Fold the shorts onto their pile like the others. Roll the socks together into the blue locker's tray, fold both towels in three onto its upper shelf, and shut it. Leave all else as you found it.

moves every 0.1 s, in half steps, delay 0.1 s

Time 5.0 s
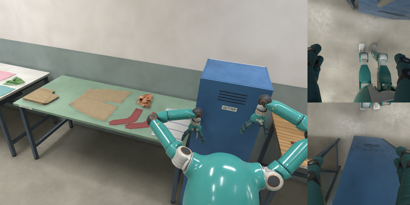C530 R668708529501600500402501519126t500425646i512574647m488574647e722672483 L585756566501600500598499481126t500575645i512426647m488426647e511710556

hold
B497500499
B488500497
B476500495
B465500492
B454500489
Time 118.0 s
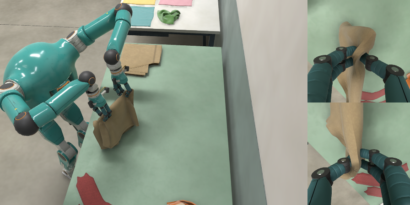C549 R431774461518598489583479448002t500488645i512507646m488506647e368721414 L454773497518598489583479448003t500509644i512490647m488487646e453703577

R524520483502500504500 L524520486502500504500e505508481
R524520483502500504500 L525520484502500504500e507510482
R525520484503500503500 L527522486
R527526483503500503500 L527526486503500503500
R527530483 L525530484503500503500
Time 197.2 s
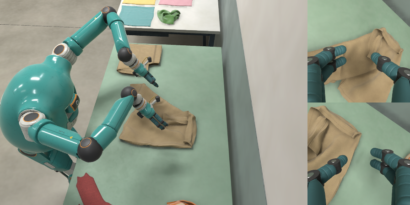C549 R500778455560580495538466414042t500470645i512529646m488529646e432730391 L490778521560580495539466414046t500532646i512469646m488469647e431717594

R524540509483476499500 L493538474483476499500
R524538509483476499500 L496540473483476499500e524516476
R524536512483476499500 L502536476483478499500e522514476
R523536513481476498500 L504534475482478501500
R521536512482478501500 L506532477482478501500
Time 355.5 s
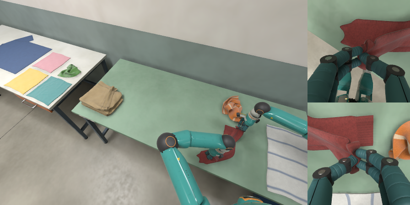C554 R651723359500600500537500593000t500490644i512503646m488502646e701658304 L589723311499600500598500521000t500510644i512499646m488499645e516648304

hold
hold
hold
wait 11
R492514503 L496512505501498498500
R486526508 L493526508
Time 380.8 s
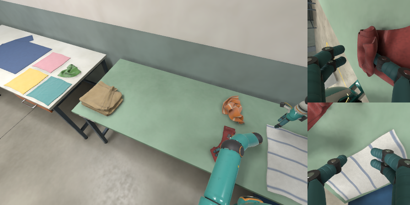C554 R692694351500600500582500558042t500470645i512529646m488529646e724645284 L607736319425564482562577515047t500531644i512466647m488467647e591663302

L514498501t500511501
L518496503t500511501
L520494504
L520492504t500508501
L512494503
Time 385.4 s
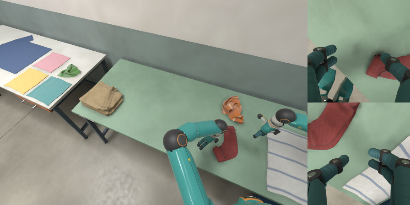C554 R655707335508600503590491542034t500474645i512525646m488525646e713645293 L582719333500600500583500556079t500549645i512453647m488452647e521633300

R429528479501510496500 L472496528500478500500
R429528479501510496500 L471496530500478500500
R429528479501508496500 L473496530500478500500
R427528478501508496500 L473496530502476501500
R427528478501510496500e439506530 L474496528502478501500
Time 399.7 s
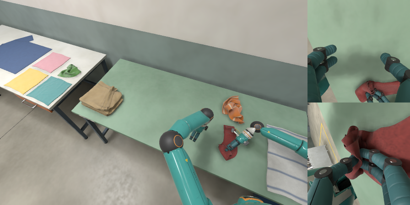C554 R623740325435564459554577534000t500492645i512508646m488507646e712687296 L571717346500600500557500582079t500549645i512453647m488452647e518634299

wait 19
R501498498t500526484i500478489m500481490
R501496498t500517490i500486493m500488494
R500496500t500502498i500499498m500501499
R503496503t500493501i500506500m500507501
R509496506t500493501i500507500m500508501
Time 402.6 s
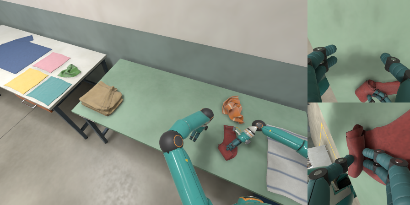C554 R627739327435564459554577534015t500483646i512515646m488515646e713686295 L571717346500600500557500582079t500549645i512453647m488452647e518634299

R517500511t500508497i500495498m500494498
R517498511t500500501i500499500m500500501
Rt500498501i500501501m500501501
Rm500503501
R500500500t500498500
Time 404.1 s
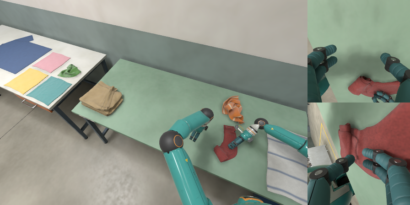C554 R631738330435564459554577534013t500484645i512514647m488515647e713686295 L571717346500600500557500582079t500549645i512453647m488452647e518634299

R496476499514496480500t500486500i500515500m500514500
R494470498518494475500t500487500m500513500
R497474497517494472500
R496472499517494472500
R494474498517494474500
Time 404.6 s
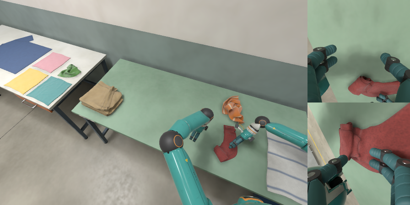C554 R630731330454582468567557548041t500470645i512529647m488528647e712675298 L571717346500600500557500582079t500549645i512453647m488452647e518634299

R493482495516496476500
R490492492518496475500e485462511
R490498492518496475500e480464514
R490498494518498475500
R490496494518498475500
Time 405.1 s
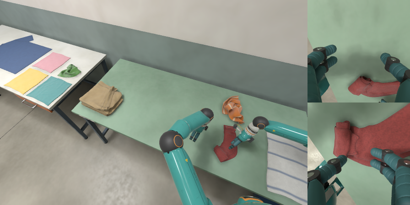C554 R629729328475595482576531558042t500470645i512529647m488529647e707665301 L571717346500600500557500582079t500549645i512453647m488452647e518634299

R490496492518496475500
R488498491518496477500
R488498491520498478500
R488498491518498475500
R490498492518498475500
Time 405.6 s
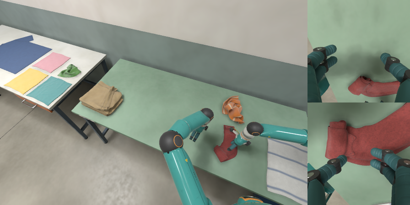C554 R627728327495600498578505563042t500470645i512529647m488529647e698659305 L571717346500600500557500582079t500549645i512453647m488452647e518634299

R490500494518496475500
R490500494518496477500
R493498495512498485500
hold
hold
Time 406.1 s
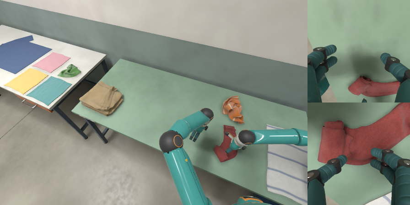C554 R625728325513598512575482564042t500470645i512529647m488529647e690655308 L571717346500600500557500582079t500549645i512453647m488452647e518634299

hold
R500502500504542506500t500503500i500496500m500497500
R500502500509584510500t500507499i500494499m500494499
R500500500513600511500t500503500i500497500m500497500e498494499
R500500500513602511500t500509498i500492498m500492498
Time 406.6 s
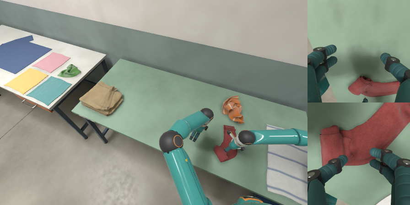C554 R625728325513599511597485519033t500474645i512525646m488525646e690655308 L571717346500600500557500582079t500549645i512453647m488452647e518634299

R500500500513600511500t500499500i500501500m500501500
R500502500513600511500i500501500
R500500500513600511500t500496501m500503501
R500500500513602511500
R500500500513600510500
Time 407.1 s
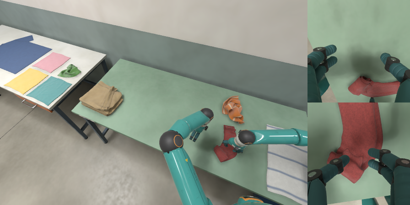C554 R625728325513599511578497438034t500474645i512525646m488525646e690656308 L571717346500600500557500582079t500549645i512453647m488452647e518634299

R500500500513600510500e497498501
R500500500513600511500
R500500500513600511500
R500498500513602511500
R500500500513600511500e498496499
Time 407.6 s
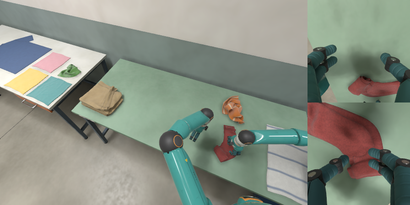C554 R625728325513599511485513402034t500474645i512525646m488525647e690657308 L571717346500600500557500582079t500549645i512453647m488452647e518634299

R500500500513600511500
R500500500513600510500
R501502498513600510500
R500500500513594511500
R500500500508560507500
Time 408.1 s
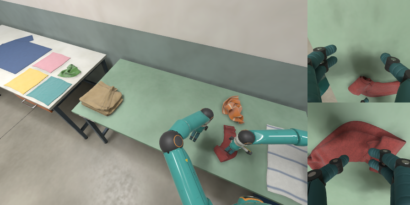C554 R625728325513598511417517447034t500474645i512525646m488525647e690657308 L571718346500600500557500582079t500549645i512453647m488452647e518634299

R500500500503522503500
hold
hold
R484506492499500497500
R467512485497500497500
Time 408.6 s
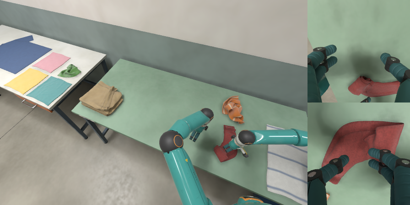C554 R625728325513599511408516464034t500474645i512525646m488525647e689658308 L571717346500600500557500582079t500549645i512453647m488452647e518634299

R462514483
R462512481497500497500
R464514482497500497500
R464514482497500497500e458502507
R462514483
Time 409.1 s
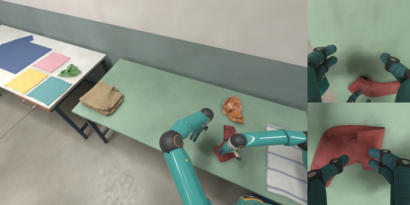C554 R615732320516598508409518463034t500474645i512525646m488525647e677660311 L571717346500600500557500582079t500549645i512453647m488452647e518634299

R463512484499500497500
R480508490
hold
R500500500
hold
R500504500
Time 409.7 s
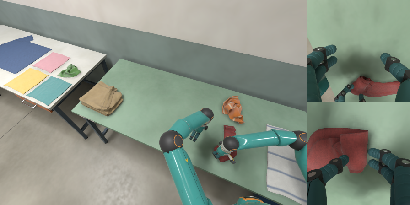C554 R609734317518598507409519463034t500474645i512525646m488525647e672661312 L571717346500600500557500582079t500549645i512453647m488452647e518634299

R500522500
R500540500
R500536500
R500522500
R500514500
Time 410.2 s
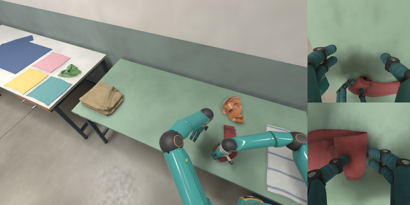C554 R609741317518598507409519463034t500474645i512525646m488525647e671665312 L571717346500600500557500582079t500549645i512453647m488452647e518634299

R500512500
R500508500
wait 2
Rm500501500
R502504501t500504500i500496500m500496500
R504504501501500496500
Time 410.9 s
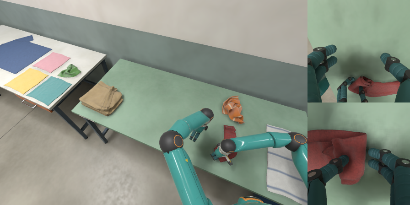C554 R609743317517598507409519463033t500474645i512524646m488524646e671666312 L571717346500600500557500582079t500549645i512453647m488452647e518634299

R506504502502500494500t500504500m500496500
R506504502500500494500t500504500i500496500m500496500
R506502502500500494500t500504500m500496500
R506502502502500494500t500504500i500496500m500496500
R506502502502500494500t500504500i500496500m500496500
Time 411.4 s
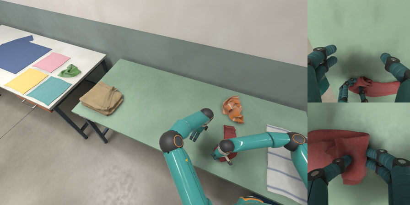C554 R610743318523597509410524464021t500480645i512518646m488518646e669665312 L571717346500600500557500582079t500549645i512453647m488452647e518634299

R506502502502500494500t500504500m500496500
R506502502502500494500t500504501i500496501m500496501
R507500503502500494500t500504500m500496500
R507500503502500494500t500504500i500496500m500495500
R506502502503500493500m500498500
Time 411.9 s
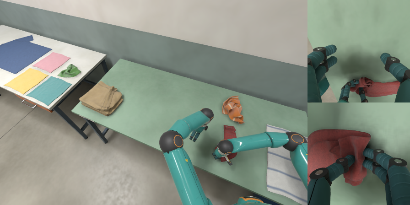C554 R612743318528595511412530464011t500486645i512514647m488513647e667665312 L571717346500600500557500582079t500549645i512453647m488452647e518634299

Rt500511496i500491497m500491497
Rt500521489i500482492m500483492
Rt500528483i500477488m500477488
Rt500524485i500481490m500481490
Rt500523487i500482491m500482491
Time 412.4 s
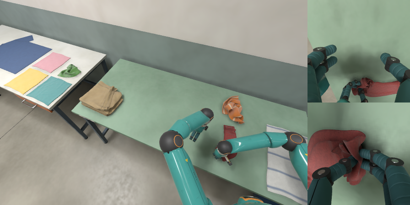C554 R612743319530595512412532464000t500491643i512508645m488508645e666664312 L571717346500600500557500582079t500549645i512453647m488452647e518634299

hold
Rt500523487
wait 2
Rt500522487
Ri500483492
Rm500483492
hold
Rt500522488
hold
R500500500t500521488
R504496501498498506500i500484492m500484492
R506490502495496513500t500520489i500484493
R507488505493494517500i500485493
R507486505493494517500m500485493
R507488505491494518500t500519490
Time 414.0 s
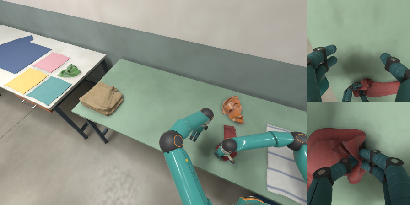C554 R613740319519598509411521460000t500491643i512508645m488508645e674664312 L571717346500600500557500582079t500549645i512453647m488452647e518634299

R510492506489492522500
R512494507489492523500t500518490i500486493
R512494507489492522500t500518491i500486494m500486494
R510494506489492522500t500517491
R510494508487492523500
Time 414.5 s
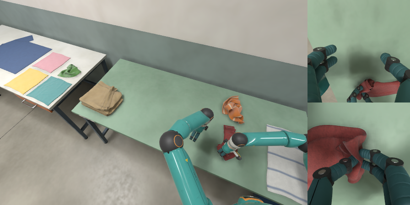C554 R615738321499600499412498452000t500492643i512508645m488508646e689666309 L571717346500600500557500582079t500549645i512453647m488452647e518634299

R510494508487492523500t500516492i500487494m500486494
R512494509489492522500t500515492m500487494
R512496507488492521500t500514493i500488495m500488495
R512496509485492522500i500489495
R513498510485492522500t500513494m500489495
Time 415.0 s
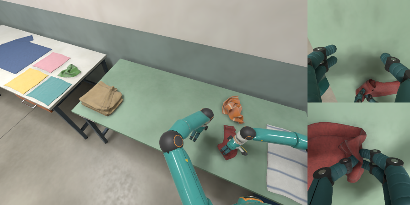C554 R618737323477596484420472447000t500492643i512509646m488508646e700670305 L571717346500600500557500582079t500549645i512453647m488452647e518634299

R513498510485492522500
R513498510485492522500t500512494i500490495
R513498510487492523500t500512495i500490496m500490496
R514498508485492522500t500511495
R513498510485492522500i500491496m500491496
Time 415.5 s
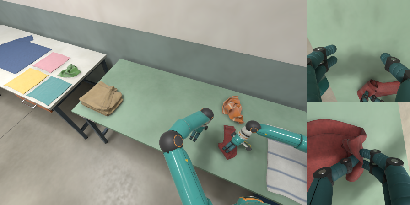C554 R621736325461587470430451447000t500492644i512509646m488508646e706677301 L571717346500600500557500582079t500549645i512453647m488452647e518634299

R513502510485492522500t500510495i500491496
R513506510483492521500t500508497i500492497m500492497
R513506510484492519500
R513506511484492519500t500507497i500493497m500493497
R515506512484492519500t500506497
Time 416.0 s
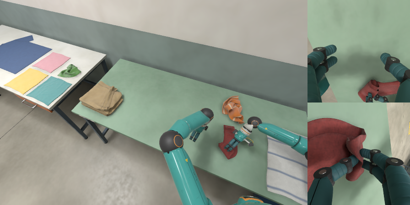C554 R625736327448573454446431452000t500492644i512509646m488509646e706685300 L571717346500600500557500582079t500549645i512453647m488452647e518634299

R515506510484492519500t500505498i500495498m500494498
R513508510485492518500t500504498m500495498
R512510509486494514500m500496498
R510512508487494512500t500503499i500496499
R510512506489494511500
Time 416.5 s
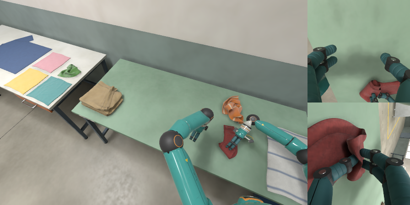C554 R628739330442555440461417461001t500491644i512509646m488509646e700691301 L571717346500600500557500582079t500549645i512453647m488452647e518634299

R507508505493496508500t500504498
hold
Rt500504499m500496499
hold
Rt500504499i500496498
R502498501t500502499i500498499m500498499
R502496501t500497500i500503500m500503500
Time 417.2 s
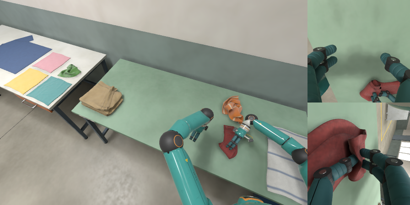C554 R629739330441553439464415462001t500491645i512509647m488509647e698693302 L571717346500600500557500582079t500549645i512453647m488452647e518634299

R503494503t500493501i500506500m500507500
R504494506t500493501i500506500m500507500
R507496509
R508498512t500498500
R512500513
